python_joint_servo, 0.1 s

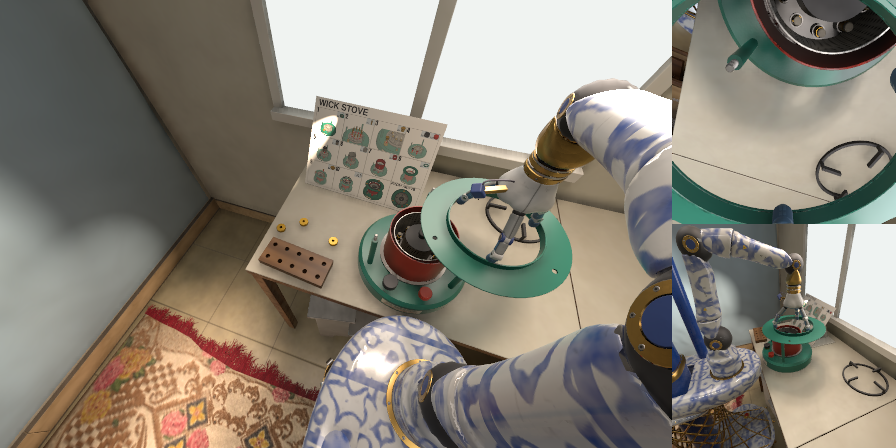R joints 10 -3 2 111 0 71 -1, 416 -45 1077, 0 -1 -100, 99 -12 0, 142, tips 0 -86 138, 73 41 146, -73 41 146. Torso joints 499. Base. Camera 35 174 1514, 53 18 -83, 32 -95 -1
arm.servo_j([0.170, -0.060, 0.040, 1.941, -0.006, 1.244, -0.012])
arm.gripper.move(0.142)
arm.move_thumb(0.000, -0.086, 0.138)
arm.move_index(0.073, 0.041, 0.146)
arm.move_middle(-0.073, 0.041, 0.146)
torso.move(0.499)
base.move(0.000, 0.000, 0.000)

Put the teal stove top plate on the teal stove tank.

arm.servo_j([0.091, -0.062, 0.113, 1.936, 0.004, 1.251, 0.131])
arm.move_thumb(0.000, -0.133, 0.096)
arm.move_index(0.117, 0.073, 0.089)
arm.move_middle(-0.117, 0.071, 0.089)
